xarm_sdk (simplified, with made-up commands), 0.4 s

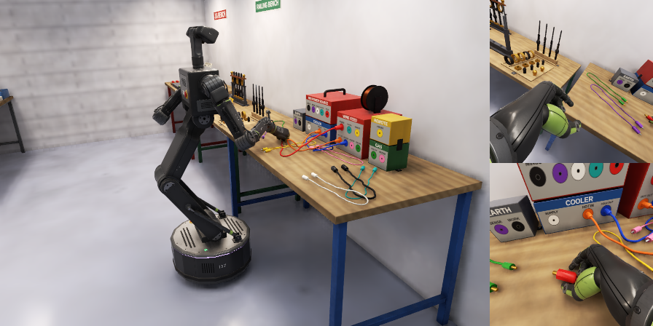R 519 -16 813, 30 60 -74, 89 -45 -1, 17, tips 16 24 124, 15 70 125, 7 43 74, -10 40 66, -22 39 60. L 162 443 969, 54 -61 -58, -75 -67 0, 19, tips 14 -23 124, 15 -71 125, 6 -43 74, -10 -40 66, -21 -39 59. Base. Camera -429 -1994 1457, 31 89 -34, 94 -34 -5
right.set_servo_cartesian([518.9, -16.3, 813.4, -179.6, -42.4, 62.9])
right.set_gripper_position(152)
right.move_thumb(15.8, 24.3, 124.2)
right.move_index(15.2, 69.7, 125.0)
right.move_middle(6.5, 43.2, 74.3)
right.move_ring(-9.8, 40.4, 66.0)
right.move_little(-21.6, 39.2, 59.9)
left.set_servo_cartesian([162.3, 442.7, 969.2, -179.7, -54.7, -48.6])
left.set_gripper_position(168)
left.move_thumb(14.4, -22.9, 124.4)
left.move_index(14.6, -70.8, 125.1)
left.move_middle(6.4, -43.0, 74.1)
left.move_ring(-10.1, -40.5, 66.1)
left.move_little(-21.3, -39.3, 59.5)
base.move(0.0, 0.0, 0.0)

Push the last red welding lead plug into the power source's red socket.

right.set_servo_cartesian([518.6, -16.7, 814.6, -179.2, -42.1, 62.6])
right.set_gripper_position(160)
right.move_thumb(15.3, 24.1, 124.2)
right.move_index(14.7, 70.2, 125.1)
right.move_middle(6.5, 43.2, 74.4)
right.move_ring(-9.8, 40.4, 66.2)
right.move_little(-21.4, 39.2, 60.0)
left.set_servo_cartesian([162.8, 442.9, 969.0, -179.7, -54.5, -48.6])
left.set_gripper_position(167)
left.move_thumb(14.2, -23.1, 124.2)
left.move_index(14.4, -71.0, 125.0)
left.move_middle(6.3, -43.2, 74.4)
left.move_little(-21.0, -39.3, 59.6)
